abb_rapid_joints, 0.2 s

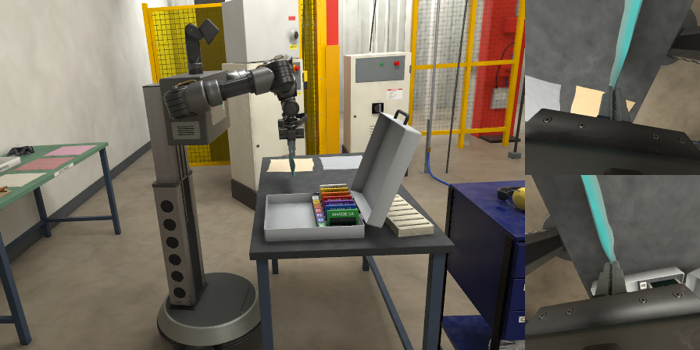R joints 103 -12 -108 91 -69 12 95, 438 75 187, 0 0 -100, 99 15 0, 2. L joints 107 42 -117 131 -70 0 95, 405 279 187, 0 0 -100, -99 -16 0, 3. Torso joints 793. Base. Camera 644 -1669 662, -19 93 -31, 98 18 -6
T_ROB_R: MoveAbsJ [102.7,-12.5,-108.5,91.1,-68.7,11.9,95.0], vmax, fine, tool0;
T_ROB_R: g_MoveTo 2.1;
T_ROB_L: MoveAbsJ [107.2,42.2,-117.4,131.3,-70.1,-0.4,94.9], vmax, fine, tool0;
T_ROB_L: g_MoveTo 2.7;
Set_torso [792.5];
Set_base [0.0,0.0,0.0];

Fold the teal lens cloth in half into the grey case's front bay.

T_ROB_R: g_MoveTo 0.0;
T_ROB_L: g_MoveTo 5.5;
